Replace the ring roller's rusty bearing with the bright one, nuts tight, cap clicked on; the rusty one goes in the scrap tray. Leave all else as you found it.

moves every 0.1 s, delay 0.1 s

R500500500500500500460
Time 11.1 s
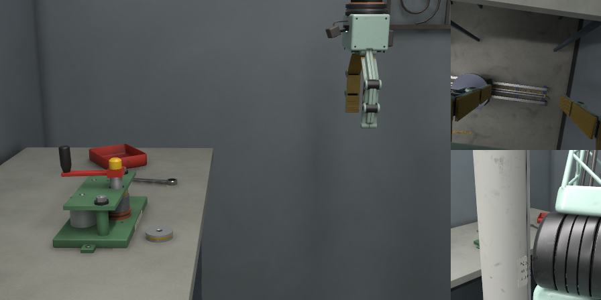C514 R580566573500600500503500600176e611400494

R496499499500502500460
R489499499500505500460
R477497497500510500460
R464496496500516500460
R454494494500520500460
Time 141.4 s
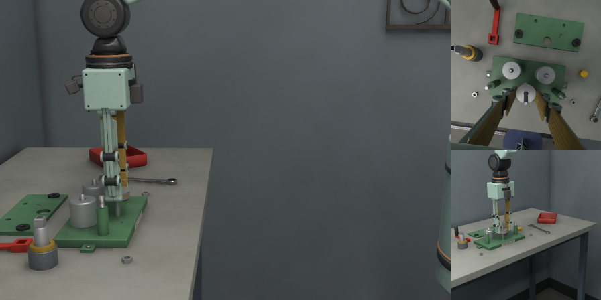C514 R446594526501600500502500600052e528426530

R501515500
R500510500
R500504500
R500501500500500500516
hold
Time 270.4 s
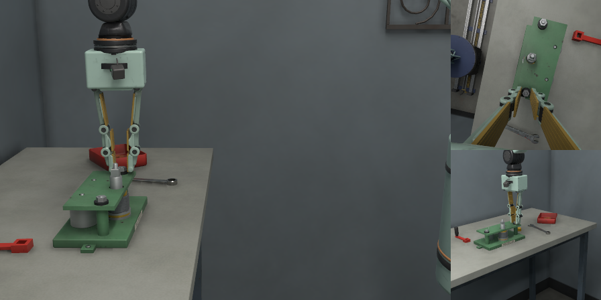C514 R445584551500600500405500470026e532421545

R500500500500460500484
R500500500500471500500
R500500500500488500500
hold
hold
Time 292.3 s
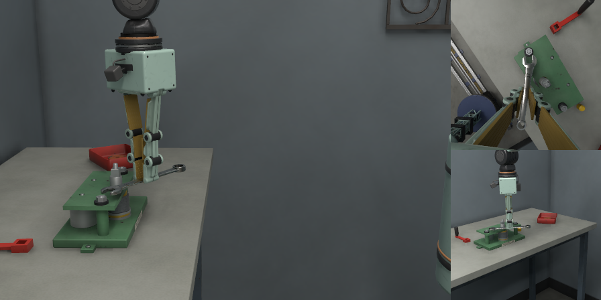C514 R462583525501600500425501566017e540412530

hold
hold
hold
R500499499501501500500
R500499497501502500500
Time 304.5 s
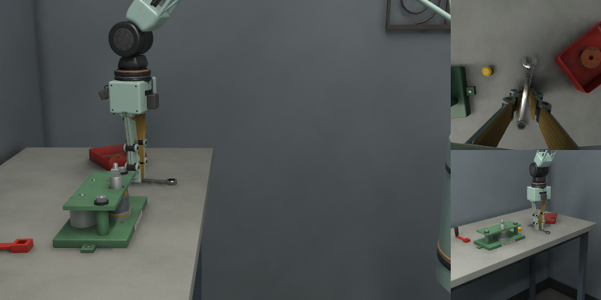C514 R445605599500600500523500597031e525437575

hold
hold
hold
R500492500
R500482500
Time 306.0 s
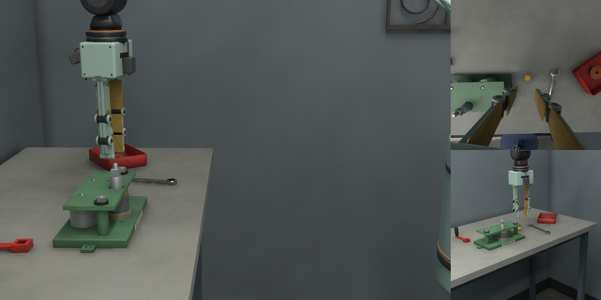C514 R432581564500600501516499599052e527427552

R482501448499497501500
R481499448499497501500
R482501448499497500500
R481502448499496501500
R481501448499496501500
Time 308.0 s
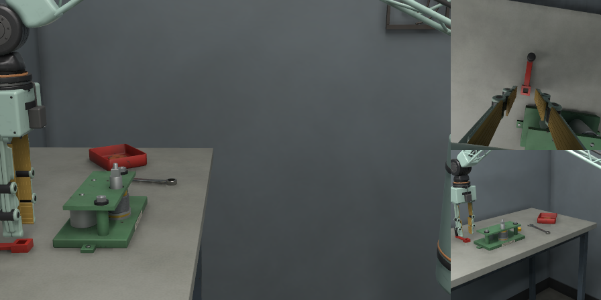C514 R407596494500600500502500600052e510457512

R501518500
R501519499500501501500
R500516499
R500510500
hold
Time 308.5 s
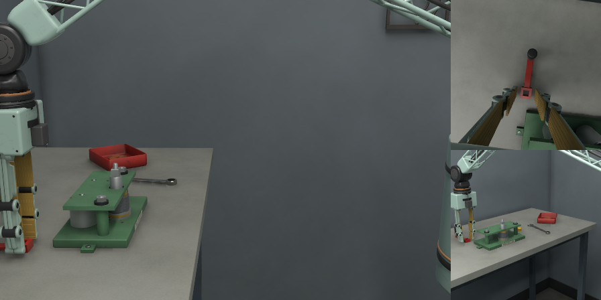C514 R407604494500600500503500600052e508461511

hold
R501500500500500500466
hold
hold
hold
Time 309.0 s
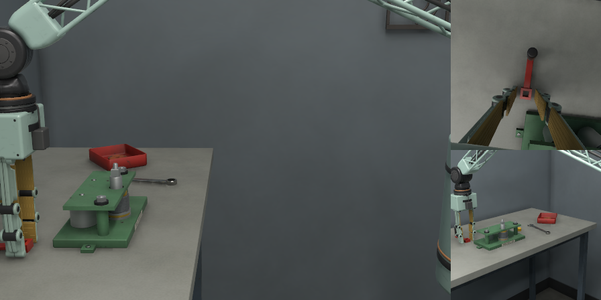C514 R408605494500600500503500600035e508461511

hold
hold
hold
hold
R500493500
R500484500
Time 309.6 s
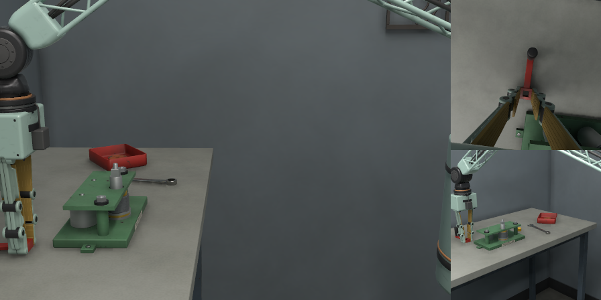C514 R408605494500600500503500600030e509460511

R503470503
R508460507
R516457514
R524462520500500500500
R530469525500500500500
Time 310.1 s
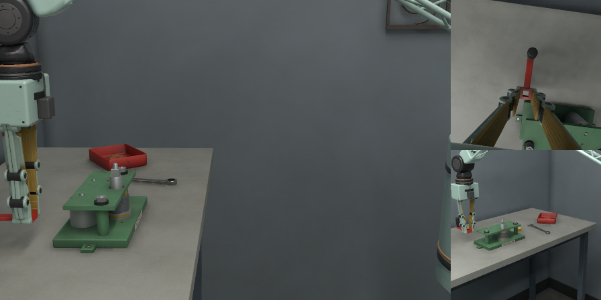C514 R412587498498600500503500600030e517443515

R533473528
R534475529500501499500
R534476529500501499500
R534475529
R534477529501500499500
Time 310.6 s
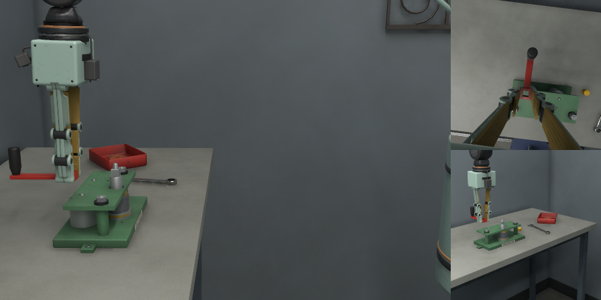C514 R430573513496600499504501600030e533420525

R531479527
R528484524501501499500
R521499518
R515514513
R507521507
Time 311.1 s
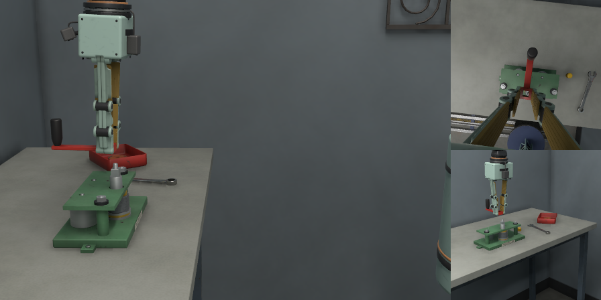C514 R446569526496600499505501600030e542410531

R503517503
R500509500
hold
hold
hold
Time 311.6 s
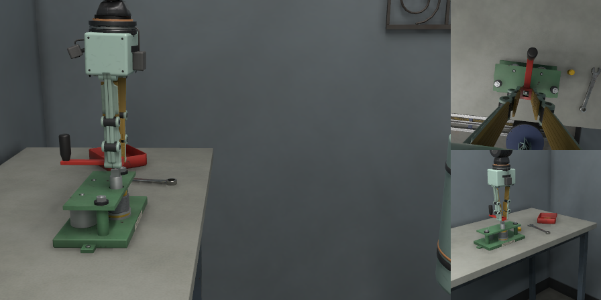C514 R446573526497600500505500600030e539413531

R500500500
R500502500
R500504500
R500505500
R500504500
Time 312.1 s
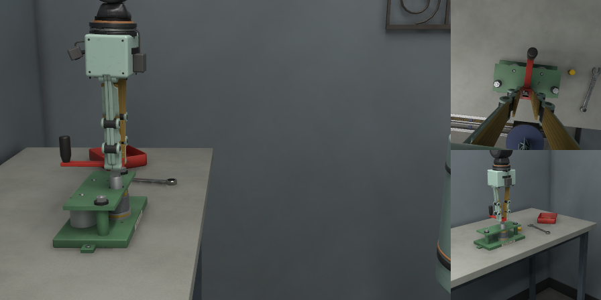C514 R446575526497600500505500600030e539413531

R500504500
R501505500
R501506500
R500505500
R500504500
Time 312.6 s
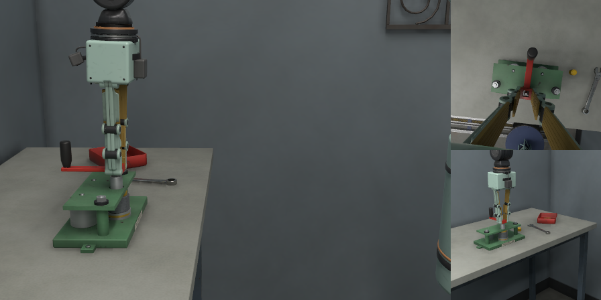C514 R446578526496600500505500600030e537415531

R500504500
hold
R500501500500499501517
R500500500
R500500500500500500500
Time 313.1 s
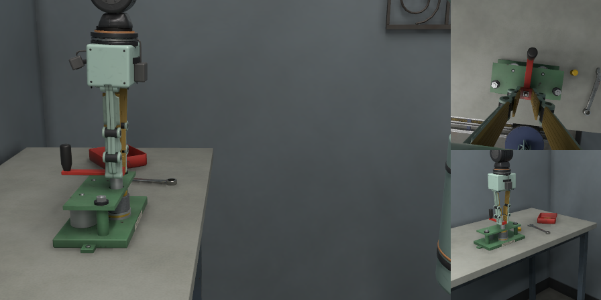C514 R447579526496600500504500600031e537415531

hold
hold
hold
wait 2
R500491500
R500481500
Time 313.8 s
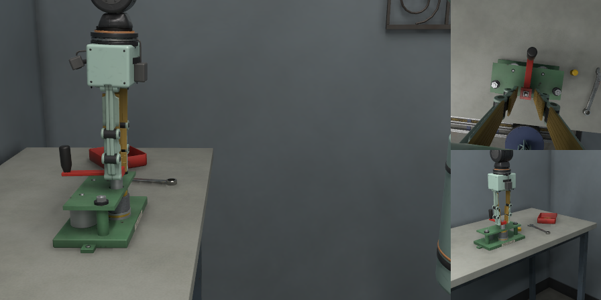C514 R446578526496600500504500600047e538414531

R499470503
R497467508
R492479520
R487498532500500499500
R482515542500500498500
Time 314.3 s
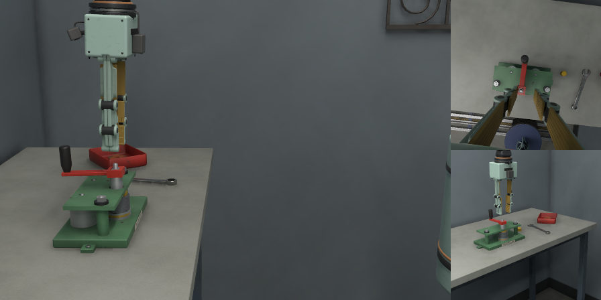C514 R443567534496600500504500600047e541411535

R481521546
R480524548
R481525548501500500500
R481524548501500500500
R481525547
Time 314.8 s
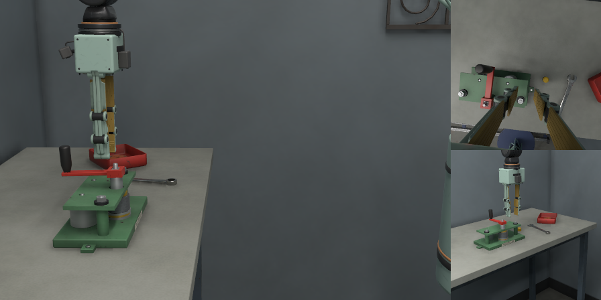C514 R433578560500600499504501600047e529425550

R483529542
R486533535501500501500
R491531521
R496523509502500501500
R500511501
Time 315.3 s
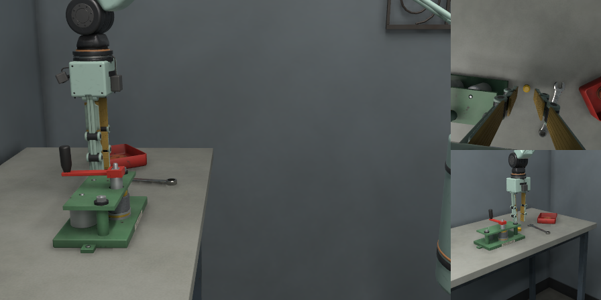C514 R427593575501600499504501600047e520439560

hold
hold
hold
R499507500
R499513500
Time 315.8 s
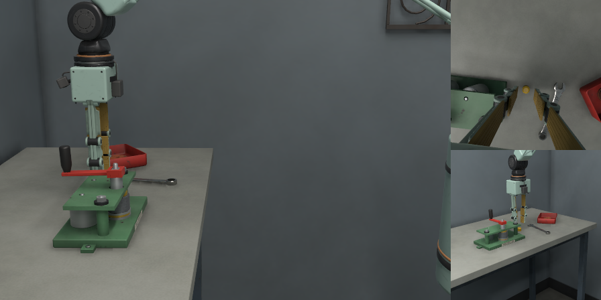C514 R427595575500600500504500600047e520439559

R500520500
R500521500
R500517500
R500511500
R500504500
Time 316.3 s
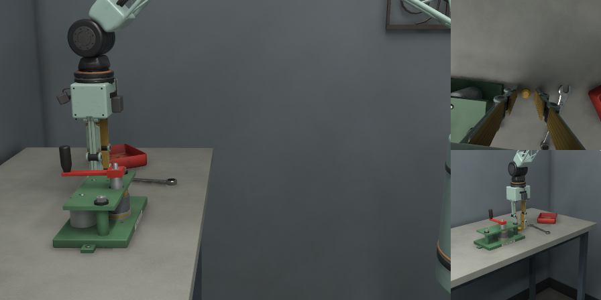C514 R427604575500600500504500600047e517444560

R500501500
hold
R500500500500500500466
hold
hold
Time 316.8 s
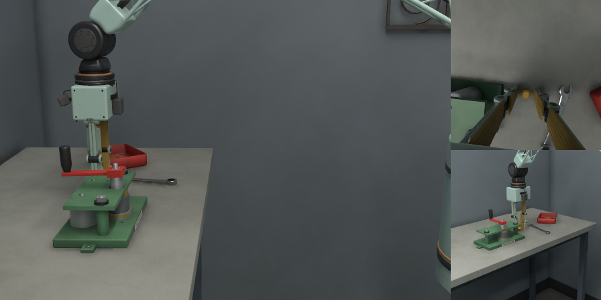C514 R427605575500600500504500600037e517444560

hold
hold
hold
hold
hold
R500491500
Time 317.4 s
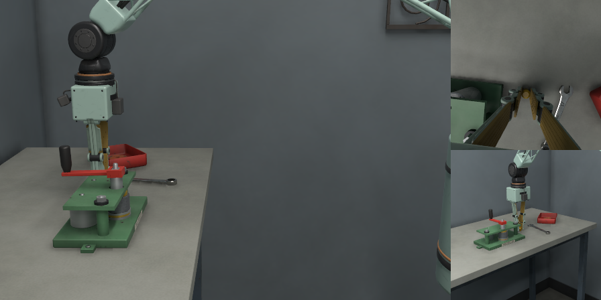C514 R427605575500600500504500600024e517444560

R500481499
R502466494
R505457488
R509454478
R513460468
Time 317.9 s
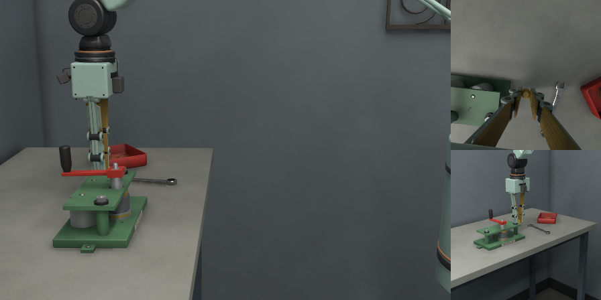C514 R429586570498600500504500600024e524432556

R516470458
R519475454
R519479452
R519480452
R519480452
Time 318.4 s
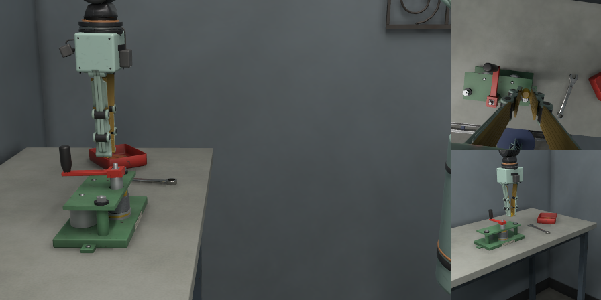C514 R438572546498600501504499600024e535417541

R519481454
R516487460
R512496468
R507508481
R503515492
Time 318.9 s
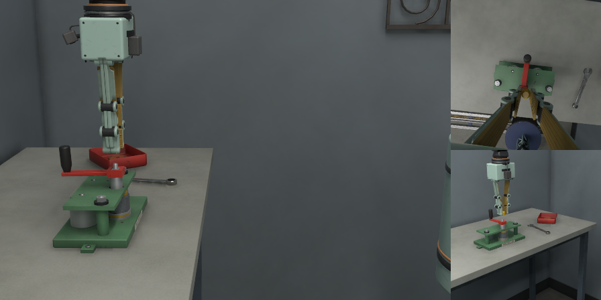C514 R446568527499600501504499600024e540412531

R500512499
hold
R501499500
hold
hold
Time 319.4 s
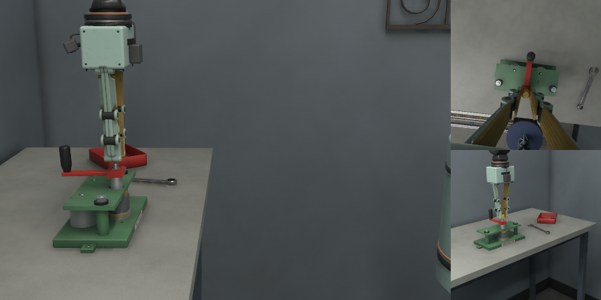C514 R446571526500600500504500600024e539413531

hold
R500503500
R500507500
R499509500
R500508500
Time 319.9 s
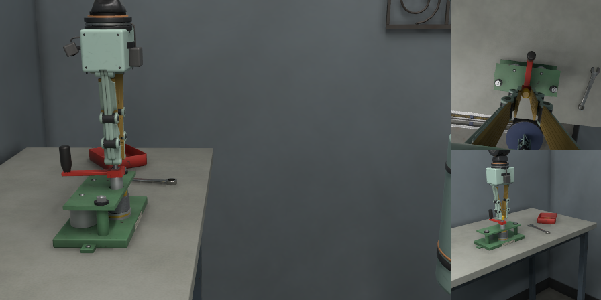C514 R446573526500600500504500600024e538414531

R500507500
R500507500
R500508500
R500510500
hold
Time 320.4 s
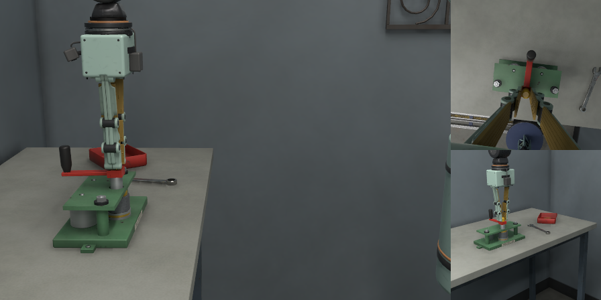C514 R446574526500600500504500600024e537415531

hold
R500508500
R500505500
R500503500
R500501500
R500500500
R500500500500500500526
hold
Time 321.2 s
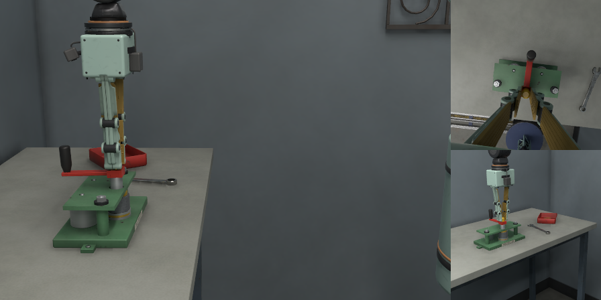C514 R446574526500600500504500600024e537415531

hold
hold
hold
hold
R500499500
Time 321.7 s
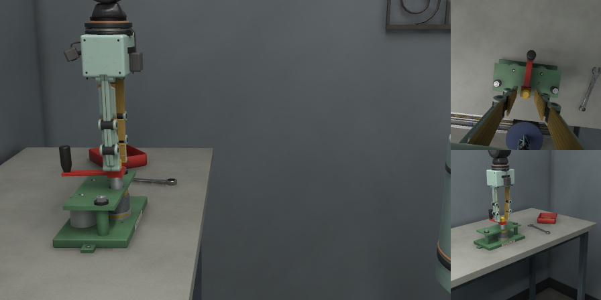C514 R446574526500600500504500600050e537415531

R500494500
R500485500
R500472500
R501461500500500500540
R509456500500500500540
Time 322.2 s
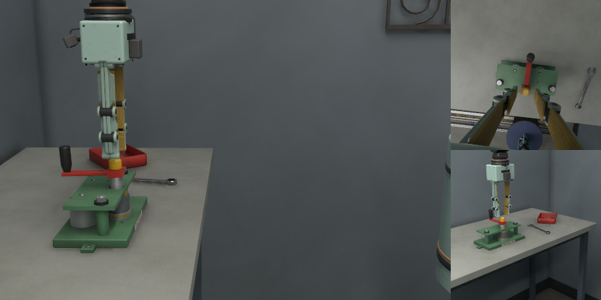C514 R446563526499600500504500600051e542409531

R519458501500500499540
R532468502500500499540
R542479502500500499540
R546486502500500499540
R543489502500500499540
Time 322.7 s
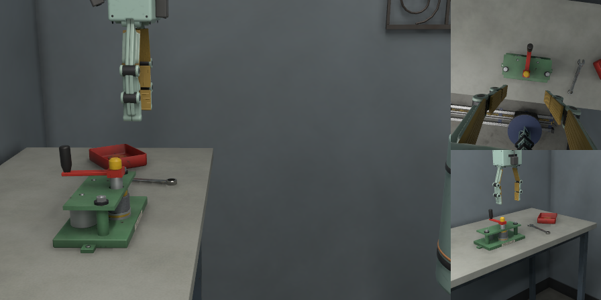C514 R464548527498600500504500600120e561394532

R532492502500500498540
R520495501500500498540
R509499501500500498527
hold
hold
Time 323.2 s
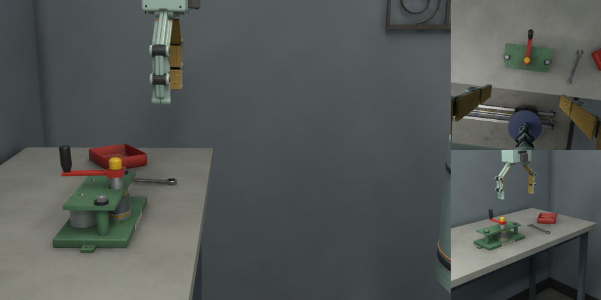C514 R474545528498600500504500600176e569389532

hold
hold
hold
hold
hold
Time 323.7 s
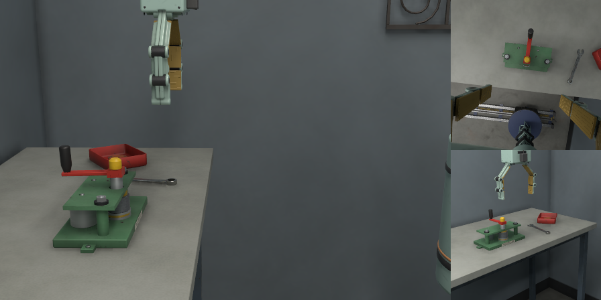C514 R474545528499600500504500600176e568389532

hold
hold
hold
hold
hold
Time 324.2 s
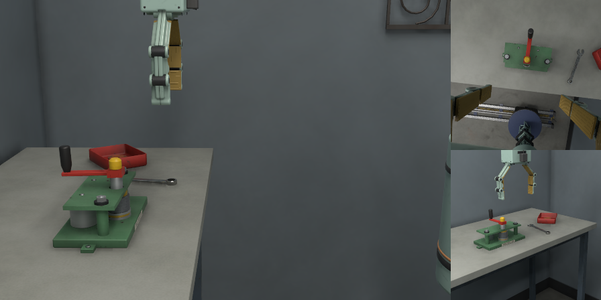C514 R474545528499600500504500600176e568389532

done
